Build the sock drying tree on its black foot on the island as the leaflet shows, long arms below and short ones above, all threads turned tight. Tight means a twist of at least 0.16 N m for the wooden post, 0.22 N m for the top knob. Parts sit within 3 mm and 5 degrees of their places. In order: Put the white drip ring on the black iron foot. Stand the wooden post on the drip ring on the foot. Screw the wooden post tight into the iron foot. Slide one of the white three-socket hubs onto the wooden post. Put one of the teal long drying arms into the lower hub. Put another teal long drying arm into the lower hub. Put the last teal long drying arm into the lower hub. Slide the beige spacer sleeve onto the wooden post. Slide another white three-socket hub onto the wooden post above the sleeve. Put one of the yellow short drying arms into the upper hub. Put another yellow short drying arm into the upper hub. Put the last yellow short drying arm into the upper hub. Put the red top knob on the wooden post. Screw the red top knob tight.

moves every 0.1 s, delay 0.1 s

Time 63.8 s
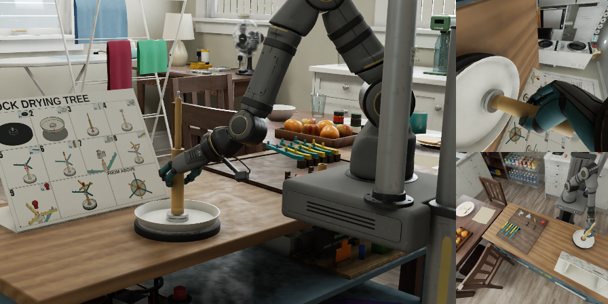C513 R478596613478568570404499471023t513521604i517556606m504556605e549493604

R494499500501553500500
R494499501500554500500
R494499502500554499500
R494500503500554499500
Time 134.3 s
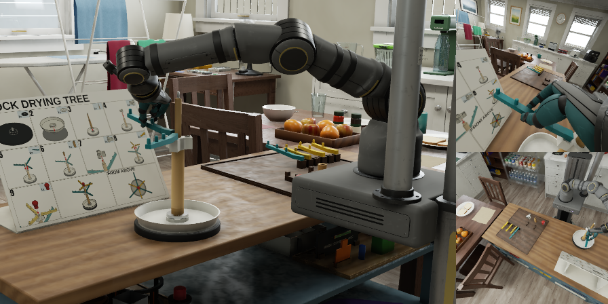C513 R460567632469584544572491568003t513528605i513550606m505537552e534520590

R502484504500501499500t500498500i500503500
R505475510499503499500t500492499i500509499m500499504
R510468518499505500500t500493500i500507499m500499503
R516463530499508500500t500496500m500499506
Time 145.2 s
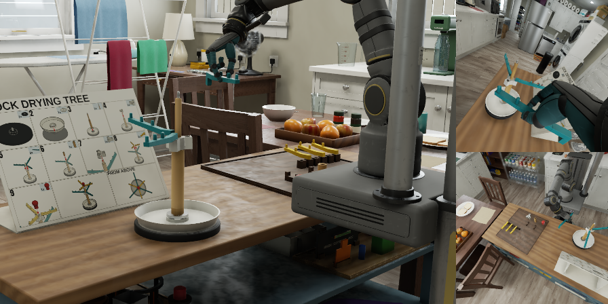C513 R501544657517594471413501451000t514530604i514550605m505538553e573489635

R496510464497466498500
R497511464497466497500
R499513465497466497500
R500514465497466496500
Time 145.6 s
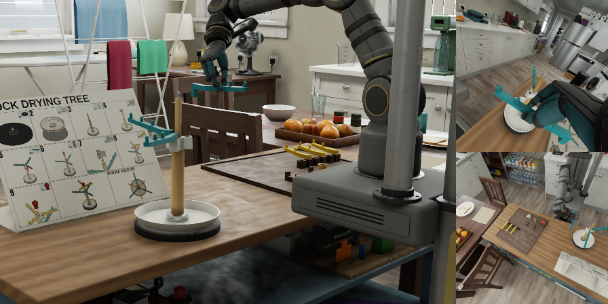C513 R500548643532592479443501418000t514530604i514550605m505538553e566493638

R501514465498466496500
R502515465498466496500
R503515466499467496500
R504515468499469495500
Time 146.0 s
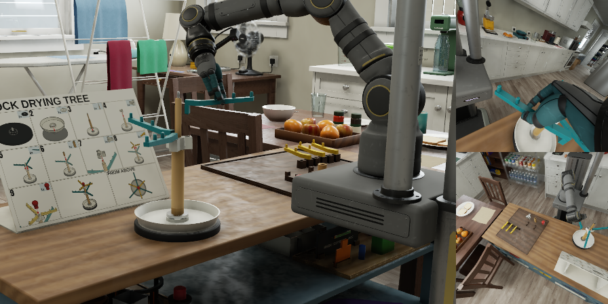C513 R501554630543590493484500401000t514530604i514550605m505538553e557499638

R504513474500474496500
R503510480500481497500
R502505489500489499500
hold
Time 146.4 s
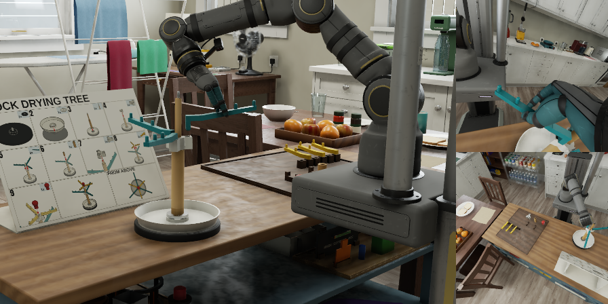C513 R502559621547588507515500401000t514530604i514550605m505538553e549503635

R501499500500499500500
hold
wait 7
R501500502
hold
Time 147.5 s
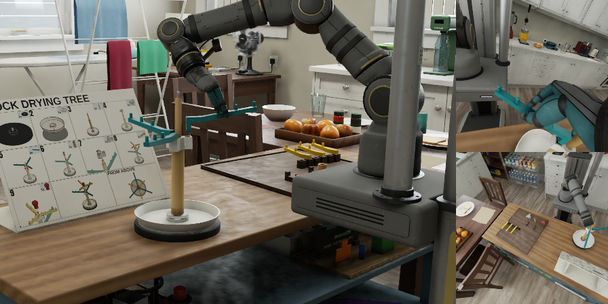C513 R502559621547588508518500402000t514530604i514550605m505538553e549503635

hold
R501499501
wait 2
R501502500499498500500
R501505500498496499500
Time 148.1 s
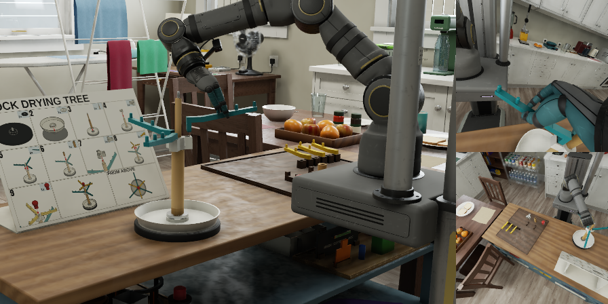C513 R502559621547588508518500402000t514530604i514550605m505538553e549503635

R500508500497496499500
R500509501498497499500
R500509501499498498500
R500508500500499497500
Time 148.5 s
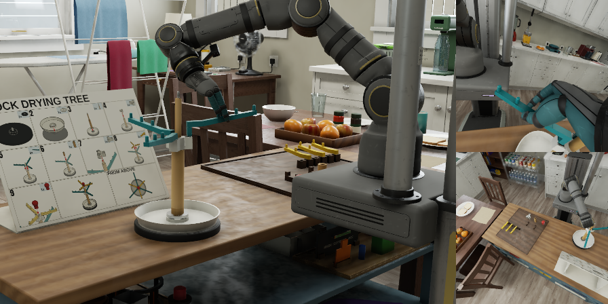C513 R502562621548587508522497402000t514530604i514550605m505538553e547505635

R499508500501500495500
R499508500502500494500
R499507500502500494500
R500506500501500496500
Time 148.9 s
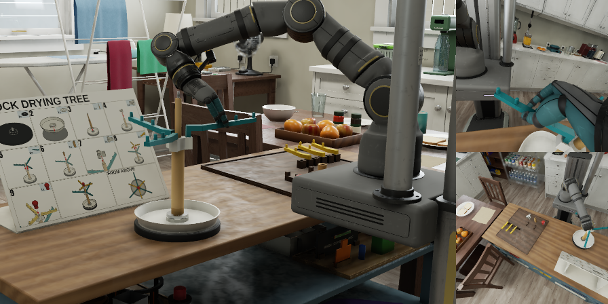C513 R502565621553584509522497403000t514530604i514550605m505538553e544508635

R500504501
hold
hold
hold
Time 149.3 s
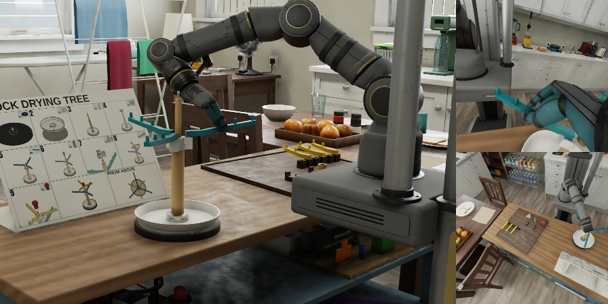C513 R502566621556582510522497403000t514530604i514550605m505538553e542511635

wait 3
R501499501500500499500t501507498i501492498
Rt501500500i500499500
Rt500499500i500501500
R501499500t500499500i500501500
R501494501t500498500i500502500
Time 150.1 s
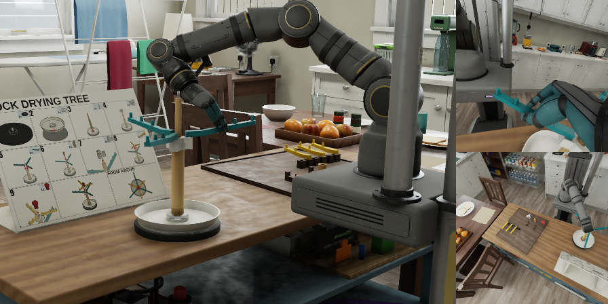C513 R502566621557582510522497403003t514529604i514551606m505538553e542511635

R502487501500501501500t500498500i500503500
R503482504500505501500t500493500i500506500m500500502
R505479506500509500500i499505500m500500505
R508481511500515499500
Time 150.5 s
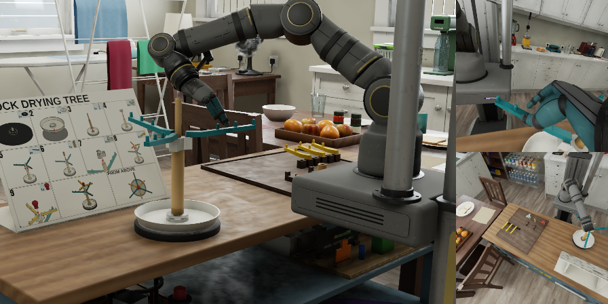C513 R502563621556582509520497402008t513526604i514555606m505537554e544509635

R510483514500521499500t499498500m500500505
R513486518500526498500m500500502
R515488519500529498500m500500502
R515490520500530498500t500499500m500500502
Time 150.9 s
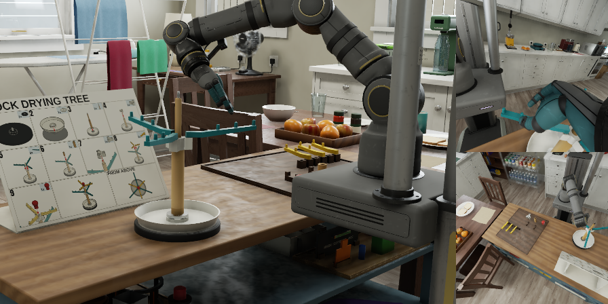C513 R505556625558581495495497400014t513521604i513558606m505537559e551503638

R515491519499528498500
R512492516499524499500
R510494512499519499500m500500501
R506497507500511499500
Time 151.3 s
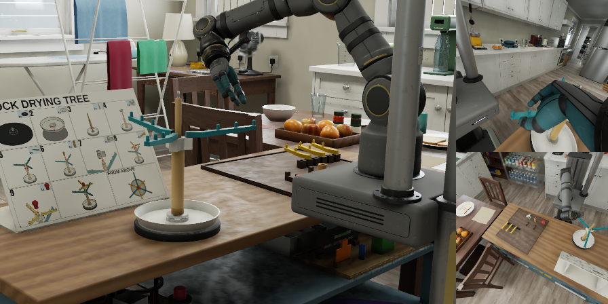C513 R510553631554580474460497408014t513521604i513558606m505537561e562496639

hold
hold
R500499501
hold
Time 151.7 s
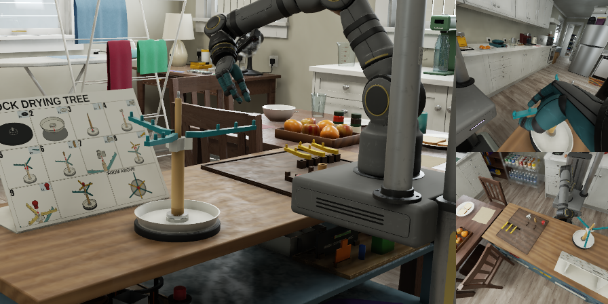C513 R512552633552579469451498413014t513521604i513558606m506537562e565494638

hold
Rt500497501i500505501m500500504
Rt500487502i500514502m499501517
Rt500477501i500524500m497519536
Rt500475498i504522498m498546537
Rt500481497i505516497m499545524
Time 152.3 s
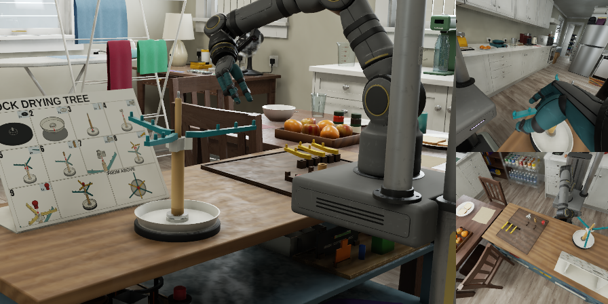C513 R512552633552579469451498413035t512508606i513573607m504539582e565494638

Ri504508498m501530507
Rm501516500
Rm500508499
hold
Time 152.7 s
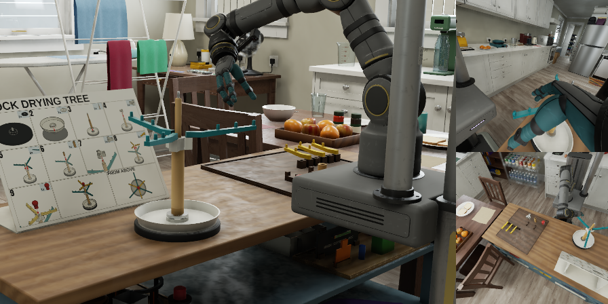C513 R512552633552579469451498413081t512490603i518588604m504585606e565494638

R502500502t500507501i500497501m500498500
R510503508504496499500t500513501i500492501m500491500
R519507516509491496500t500515501i500489501m500488500
R531511526514484494500t500513500i500488500m500488500
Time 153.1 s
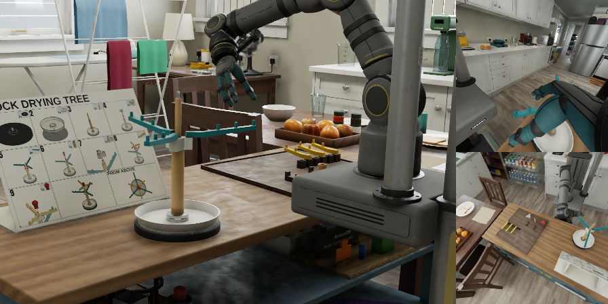C513 R513552634553580471452499412077t513496604i518585605m504586605e565494638

R540514533517479492500t500506500i500490500m500488500
R546515538518475491500t500506500i500491500m500493500
R548516540517472490500t500508500i500498500m500499500
R547518541515470489500t500503500i500499500m500498500
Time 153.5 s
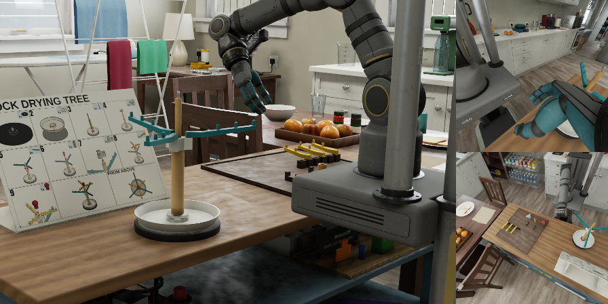C513 R527557646563578501476521405050t513508604i518571606m504571605e567492637

R545520540512468489500t500501500i500499500m500499500
R542523538509467490500t500506499i500494499m500496499
R540525536506466490500t500501500i500500499m500499500
R537526534504466490500t500498500i500499500m500498500
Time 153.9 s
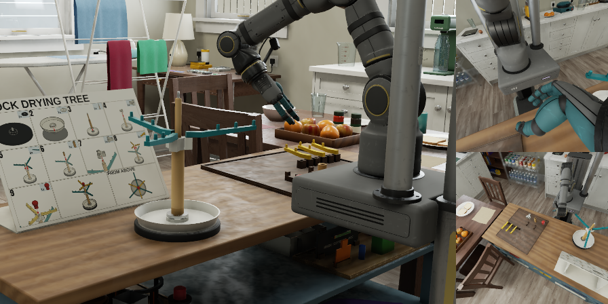C513 R544565662565566538517536408043t513513604i518568605m504569605e568491635

R534527531502466490500i500501500
R530528529500466491500
R527529528499466491500
R524529528498466491500
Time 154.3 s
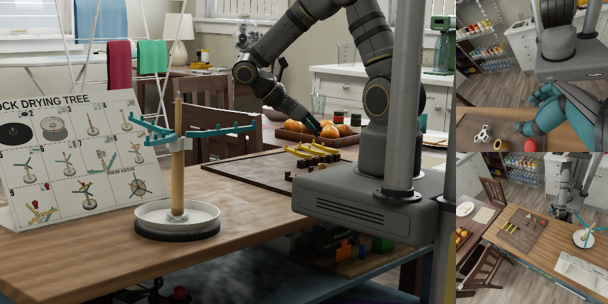C513 R556575675549557566558534426044t513511604i518568605m504568605e569491635

R522529528496466490500
R519530529495467489500
R516530529493467488500
R514529528492469488500
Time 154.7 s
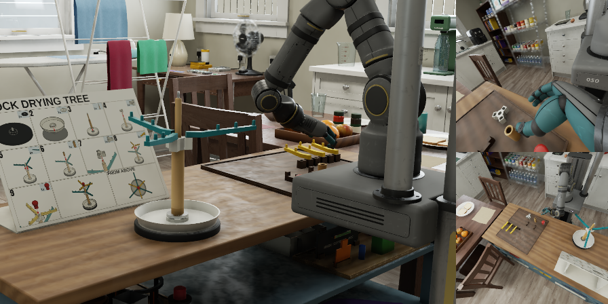C513 R564586686525555580588522457044t512511604i518568605m504568605e568493638

R512528526491471488500e498512518
R509524522492476489500
R506519517493481492500
R504512509496488495500
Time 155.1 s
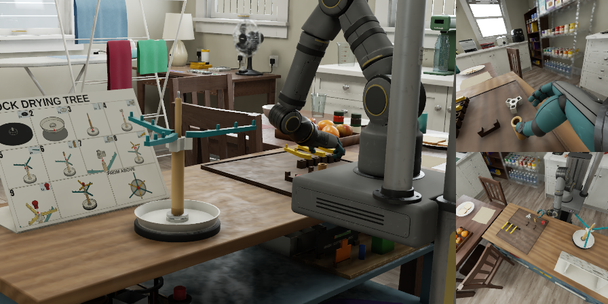C513 R568596696505561579599504491044t513511604i518568605m504568605e566497644

hold
R500501501
hold
hold
hold
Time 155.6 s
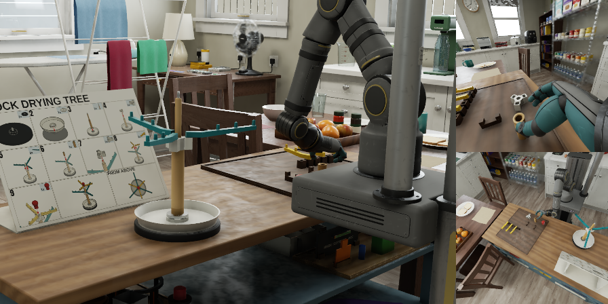C513 R568599699499564577600500501044t513511604i518568605m504568605e566498646

hold
R500503502t500502500i500499500
R499507505t500506500i500496500m500498500
R499511508t500502500i500498500
R499513509t500504500i500498500
R500514509t501510499i500494500m500496500
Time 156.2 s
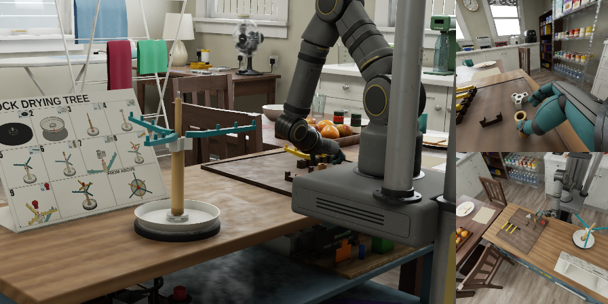C513 R568601700499564577600500501039t513514604i518565605m504566605e565500648

R500514509t500499500i500499500m500499500
R500512509
R500510507
hold
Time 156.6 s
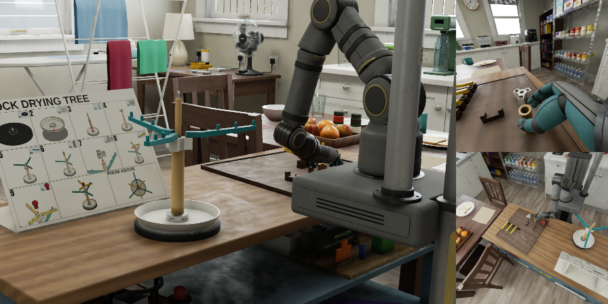C513 R568607703499564577600500501035t513516604i518563605m504564605e563505652

Rt500499500
R500500501
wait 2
Rt500503500i500498500m500497500
Rt500505500i500496500m500495500
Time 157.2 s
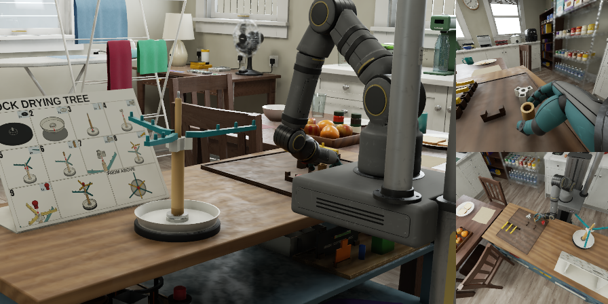C513 R568608705499564577600500501038t512514604i518564605m504565605e562506653

Ri500496500
Rt500504500i500496500m500495500
Rt500504500i500496500m500495500
Rt500504500i500496500m500495500
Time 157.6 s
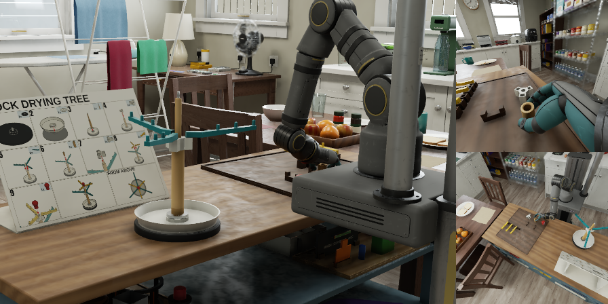C513 R568608705499564577600500501027t513519604i518559605m504559605e562506653

Rt500504500i500496500m500495500
Rt500504500i500496500m500495500
Rt500499500i500496500m499500500
Rt500499500i500496501m500501500
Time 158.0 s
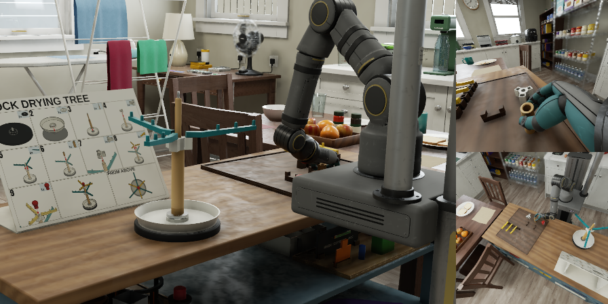C513 R568608705499564577600500501020t513522605i518555605m504554606e562506653

Rt500504499i501500500m500498499
Rt501509498i500498499m500496499
Rt501511498i500497498m500496499
Rt500509498
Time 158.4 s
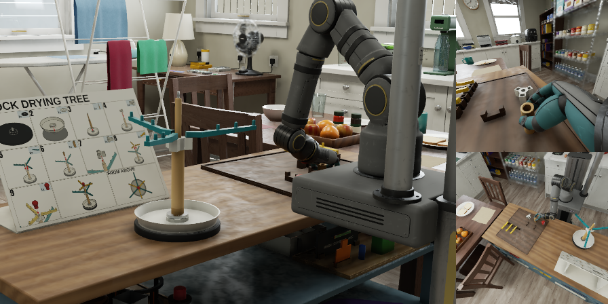C513 R568608705499564577600500501019t513523604i518554605m503554605e562506653

R500499500i500496499m500496499
R500494500
R500488500
R501481500
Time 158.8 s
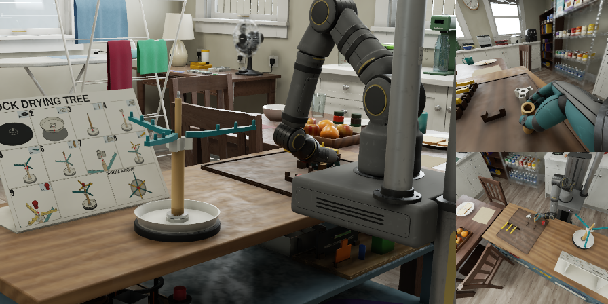C513 R568607704499564577600500501018t513523604i518554605m503554606e562506652

R501477500
R500475501500501500500
R500477500
R500485501
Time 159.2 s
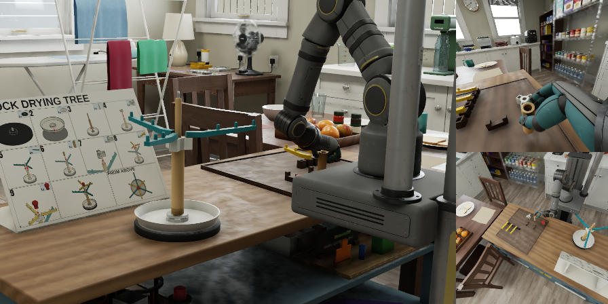C513 R568598704500564577600500501018t513523604i518554605m503554606e566500648

hold
R500499501
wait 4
R499500500
hold
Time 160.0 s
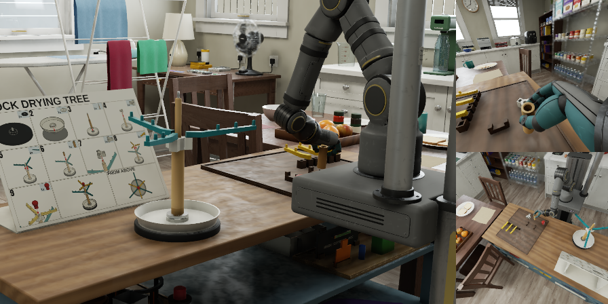C513 R568596704500564577600500500018t513523604i518554605m503554606e567497646

hold
hold
R495496498502503505500t500507499i499495499m501495498
R489493495504508510500
